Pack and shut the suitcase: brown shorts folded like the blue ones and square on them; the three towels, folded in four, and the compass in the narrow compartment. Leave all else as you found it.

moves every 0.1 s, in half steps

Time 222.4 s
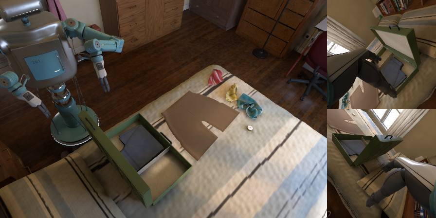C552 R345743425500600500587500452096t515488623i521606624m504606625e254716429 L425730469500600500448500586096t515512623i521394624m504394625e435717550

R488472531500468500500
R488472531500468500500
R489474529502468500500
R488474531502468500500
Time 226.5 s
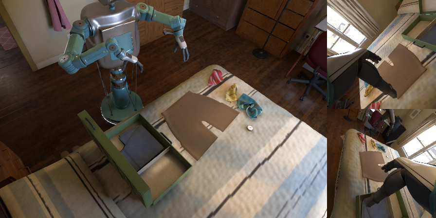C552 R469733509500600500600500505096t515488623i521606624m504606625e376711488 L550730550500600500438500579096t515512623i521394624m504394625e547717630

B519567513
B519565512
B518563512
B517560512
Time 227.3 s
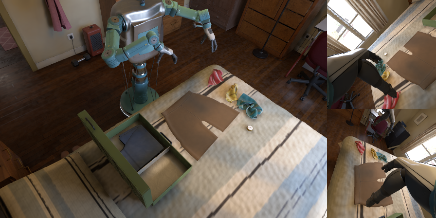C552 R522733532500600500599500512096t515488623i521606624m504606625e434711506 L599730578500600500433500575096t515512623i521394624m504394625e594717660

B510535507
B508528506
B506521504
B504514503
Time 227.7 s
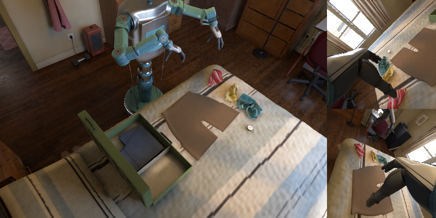C552 R536733539500600500599500514096t515488623i521606624m504606625e449711512 L613730587500600500432500573096t515512623i521394624m504394625e606717668

B502508501
hold
hold
hold
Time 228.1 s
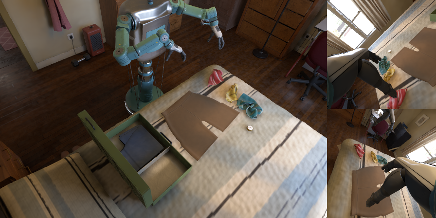C552 R537733540500600500599500514096t515488623i521606624m504606625e451711513 L614730588500600500432500573096t515512623i521394624m504394625e608717669

hold
hold
hold
hold
hold
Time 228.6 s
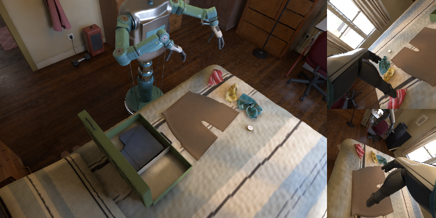C552 R537733540500600500599500514096t515488623i521606624m504606625e451711513 L614730588500600500432500573096t515512623i521394624m504394625e608717669

R500504500 L500506500
R500514500e504520500 L500514500e500520496
R500524500e508536498 L500524500e502534492
R502532498e508546496 L502532498e504542490
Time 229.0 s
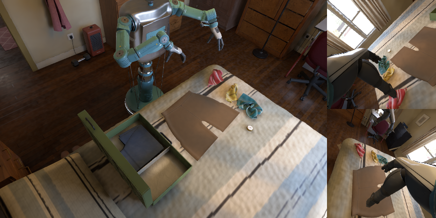C552 R537736540500600500599500514096t515488623i521606624m504606625e451715512 L614734588500600500432500573096t515512623i521394624m504394625e608721669

R502538498e508548494 L502538498e504546492
R500546500e506554494 L500546500e504552492
R500552500e506558494 L500554500e504558494
R500554500e506558494 L500554498e504556494
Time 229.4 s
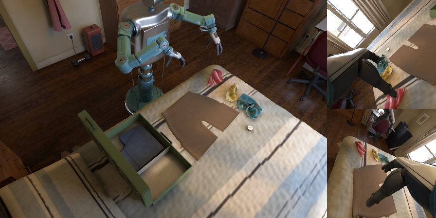C552 R538747540500600500599500514096t515488623i521606624m504606625e452727511 L614744588500600500432500573096t515512623i521394624m504394625e609732668

R500548500e506554492 L500548498e506550494
R500546498e508552492 L500546500e506550494
R500544498e508550492 L502544500502500502500e506550492
R502542500502500502500e508548492 L502542500e506546492
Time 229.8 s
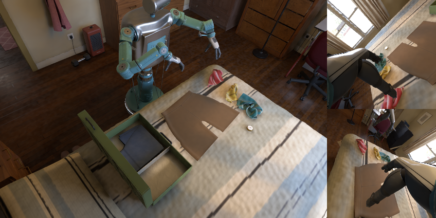C552 R538757539500600500599500514096t515488623i521606624m504606625e454738510 L614754587499600501432499573096t515512623i521394624m504394625e610743666

R502538500e508544492 L500538500e508544494
R500542500e506546490 L500540500e508546496
R498542500e506548490 L500542500e508548494
R500544500e506548490 L500544500e508548494
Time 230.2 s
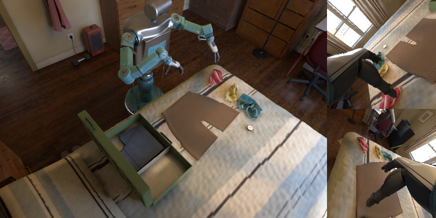C552 R538765539499600501599500514096t515488623i521606624m504606625e455748508 L614763587499600501432499573096t515512623i521394624m504394625e612753665

R502542500e506548490 L500542500e508546494
R500540500e508546490 L500540500e508546494
R500538500e508546490 L500538500e508544492
R500540500e508544490 L500538500e510544493
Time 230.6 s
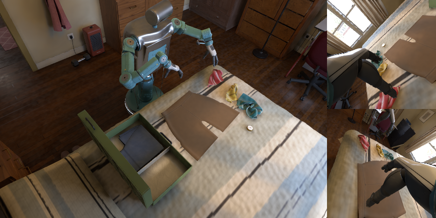C552 R538774539499600501599500514096t515488623i521606624m504606625e457758506 L614771587499600501432499573096t515512623i521394624m504394625e613762664

R500542500e509546488 L500542500e510546495
R500544500e509550488 L500544500e510548495
R500544500e509550488 L500544500e510548493
R500542500e511548489 L500542500e510548493
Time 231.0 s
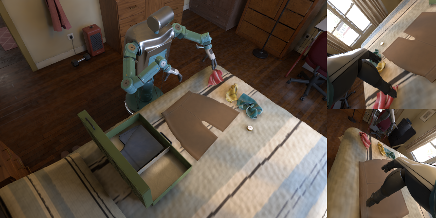C552 R538783539500600501599500514096t515488623i521606624m504606625e459768503 L614781588499600501432499573096t515512623i521394624m504394625e615772663

R500540500e511548489 L500542500e510548493
R500540500e511546489 L500540500e510546491
R500540500e511546489 L500540500e510546491
R500540500e511546489 L500540500e510544493
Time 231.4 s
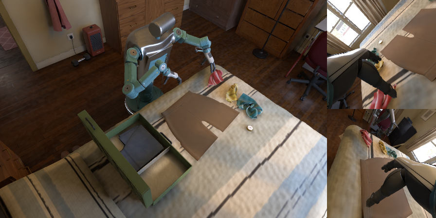C552 R538792539500600501599500514096t515488623i521606624m504606625e461778501 L614789588499600501432499573096t515512623i521394624m504394625e618782661

R500540500e511544489 L500540500e510544493
R500538502e513542487 L500538500e512542493
R500536500e515544487 L500536500e512544491
R500532502e517542487 L500532502500500500500e513542489
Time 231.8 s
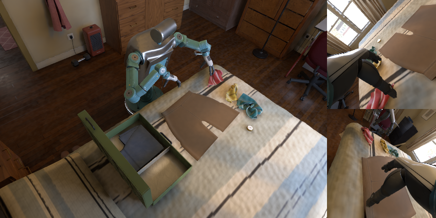C552 R538800539500600501599500514096t515488623i521606624m504606625e464787498 L614797588499600501432499573096t515512623i521394624m504394625e620791659

R498526502e517536487 L498524502e513536487
R498516502498500498500e510524491 L498516500500500498500e510524491
Re504510494 L498508500e504512494
hold
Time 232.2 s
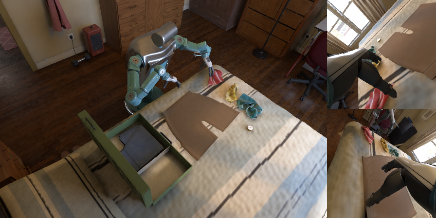C552 R537802540501600500599499514096t515488623i521606624m504606625e466792496 L614800588500600500432500573096t515512623i521394624m504394625e622797657

L500500500
hold
hold
hold
B500503495
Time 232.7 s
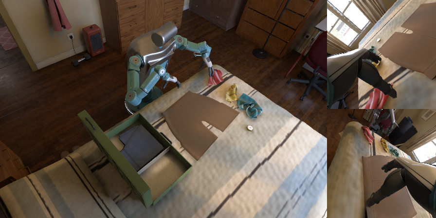C552 R537802540500600500599500514096t515488623i521606624m504606625e466792496 L614800588500600500432500573096t515512623i521394624m504394625e622797657

L500502500498500500500 B499510484
B498519469
B498527456
B498534445
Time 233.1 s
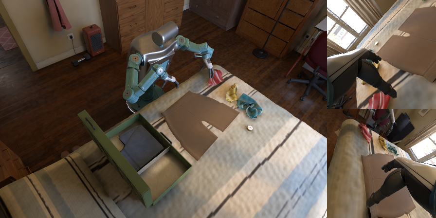C552 R534802541501600500600499505096t515488623i521606624m504606625e459793503 L614800582500600500438501579096t515512623i521394624m504394625e628797651

B498539436
B498542430
B498544428
B499544429
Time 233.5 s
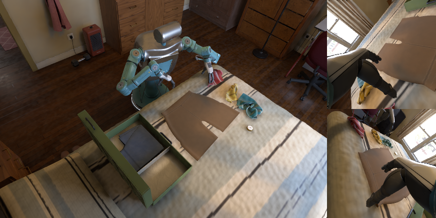C552 R526802544501600500599499484096t515488623i521606624m504606625e445793523 L613800568500600500456500590096t515512623i521394624m504394625e641797633

B499541433
B498536440
B498530449
B499524461
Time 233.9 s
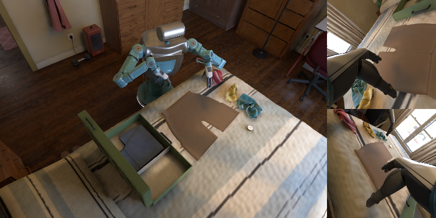C552 R520802549501600500594499466096t515488623i521606624m504606625e436793543 L610800556500600500473500596096t515512623i521394624m504394625e649797614

B499515475
L500500500 B499506489
hold
hold
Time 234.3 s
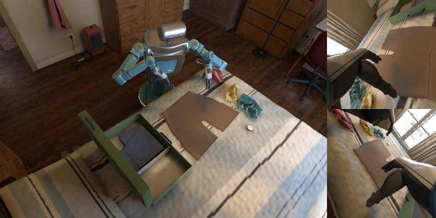C552 R518802550501600500592499462096t515488623i521606624m504606625e435793548 L608800553500600500478500598096t515512623i521394624m504394625e650797609

hold
hold
hold
R500512498e502512496 L500512498e500512496
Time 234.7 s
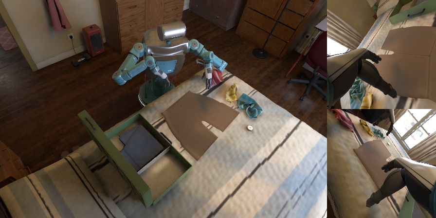C552 R518803550500600500593500462096t515488623i521606624m504606625e435793548 L609800553500600499478501598096t515512623i521394624m504394625e650797609

R500530498502500500500e504532490 L500530498502500500500e502530490
R500544496e505548484 L500546496e505544488
R500546498e507548482 L500546498e507546488
R500538502e507542478 L500538502e509540488
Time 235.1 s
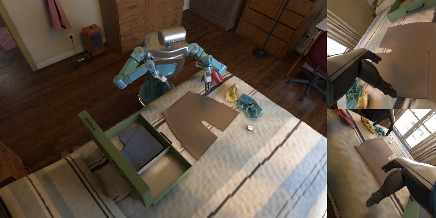C552 R518812550500600501593500462096t515488623i521606624m504606625e435801546 L609809553500600500478500598096t515512623i521394624m504394625e651805607

R500522504498500500500e507528480 L500522504e508524490
Re505508488 L500506502498500500500
hold
hold
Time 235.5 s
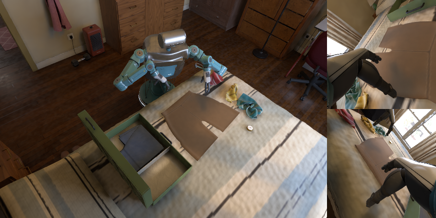C552 R518813550500600500593500462096t515488623i521606624m504606625e436804543 L609810553500600499478501598096t515512623i521394624m504394625e653808606

hold
L500502500
R506502502t500504501i500496501m500496500 L506504498500498500500t500496501i500504501m500504500e505496510
R522508505t500510501i500490501m500490500 L524510491500494500500t500490501i500510501m500510500e516486531
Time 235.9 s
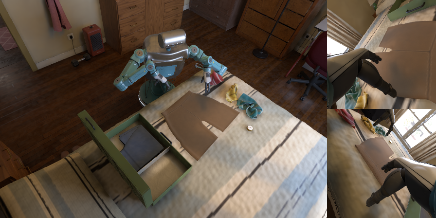C552 R519814550500600500593500462096t515490624i521603625m504604625e437804543 L610811553500600499477501597096t515510624i521397625m504396625e653808607

R544516510500502500500t500511501i500488501m500488500 L545518482502490500500t500489501i500512501m500512500e526474549
R561522515t500513500i500488500m500488500 L563526473502486500500t500487500i500512500m500512500e529470560
R571526518500502500500t500512500i500489500m500488500 L576528468500482500500t500488500i500511500m500512500e521480553
R575528520500504500500t500512500i500489500m500488500 L582530466498480500500t500488500i500511500m500512500
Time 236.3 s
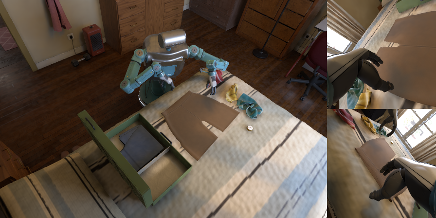C552 R530818553500600500592500461070t515504624i521589626m504590625e450807539 L621815548500600500468500595070t515496624i521411626m504410625e658802617

R577526520t500503500i500499500m500496500 L582530466498480500500t500497500i500501500m500504500
R577526520498502498500t500511500i500495500m500498500 L582530466498480500500t500489500i500505500m500502500
R577528520498502498500t500503500i500497500m500497500 L582532466500480500500t500497500i500503500m500503500
R575528520500504500500t500504500m500495500 L582532466500480500500t500496500m500505500
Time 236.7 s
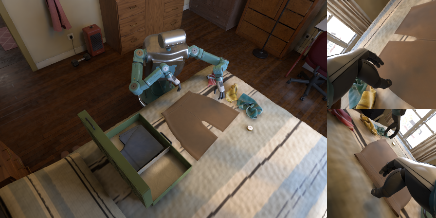C552 R547824557500600500591500459054t515514625i521582626m504584625e467809537 L638822541500600500455499589054t515486625i521418626m504416625e659803622

R575528518t500499500i500500499m500499500e570502503 L582530466500480498500m500501500
R575528520500502498500t500511499i500493499m500497499e562486501 L580530464498482498500t500489498i500507499m500503499
R575528520500504498500t500499500i500499500m500499500e562486503 L580530464498482500500t499500500i500501500m500501500
R577526518t500503500i500497501m500497500 L580532466500480500500t500502500i500501500m500502500
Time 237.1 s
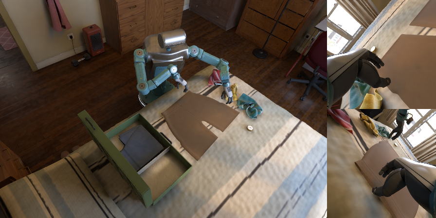C552 R565830562500600500590501456047t515518624i521578625m504580625e482808537 L658829532499600501441499581046t515482624i521422625m504420625e658805620

R577526518500502498500t500495500i500502500m500499500 L580530466500480498500i500498500
R575528520500502498500e563494517 L580530466498480498500
R575528520500502498500i500501500e559472513 L580530464498480498500
R577526518500504498500t500499500e560456511 L580532464500480500500
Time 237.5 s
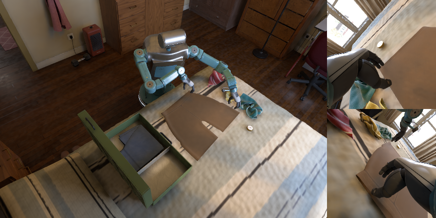C552 R579836565500600500589500455050t515514624i521579625m504579625e496806541 L673835526500600501431499573050t515486624i521421625m504420625e656807614

R571524518e557456513 L574530468500482500500
R557520515500502500500e547468514 L559524473498486498500
R540514510e531484514 L539516480498490498500
R520506505 L519506489
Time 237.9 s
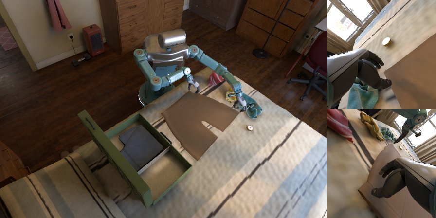C552 R592840568499600500588501453050t515514624i521579626m504579625e506799544 L686840521499600501424499565050t515486624i521421625m504420625e653808606

R504502500500500498500
hold
hold
R502512502 L500512502
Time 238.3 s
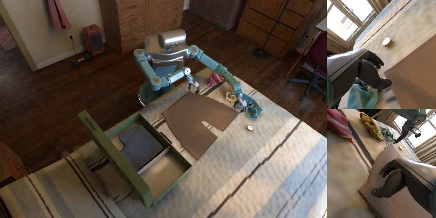C552 R592840568500600500588500453050t515514624i521579626m504579625e506799544 L687840520499600500423499564050t515486624i521421625m504421625e652808606

R502526504 L502524506
R504532504 L502530508
R502530504 L502530508500500498500
R502530504 L500530508
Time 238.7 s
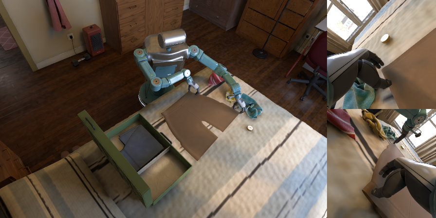C552 R593847569500600500588500453050t515514624i521579626m504579625e506803545 L687847522500600500423500564050t515486624i521421625m504420625e652810608

R502528504 L500530508
R502520504 L500518506
L500506502498500500500
hold
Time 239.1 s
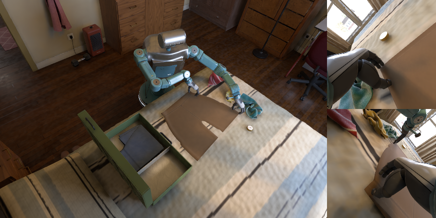C552 R593850570500600500588500453050t515514624i521579626m504579625e506805546 L687850523501600500424501564050t515486624i521421625m504420625e652811610

R500500500500502500500
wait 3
R500504500 L500504500
hold
R500504500 L500504500
R500506500 L500506500t499500500
Rt501501501 L500506500
